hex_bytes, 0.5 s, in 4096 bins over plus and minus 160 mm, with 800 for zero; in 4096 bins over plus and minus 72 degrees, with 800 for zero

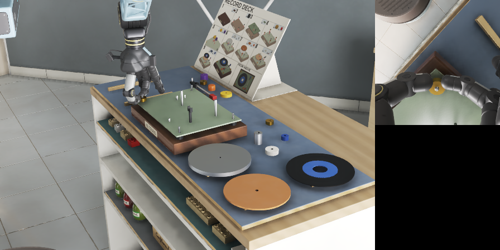R -181 721 1741, 0 100 0, 38 0 93, 11, tips 0 -19 157, 30 95 176, 0 16 159, -30 103 173. Base. Camera 795, -2 42 91, 100 4 0

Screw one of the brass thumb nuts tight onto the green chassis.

7907E6800801800804FD080076784A8008008008009198B68007C582A800800800
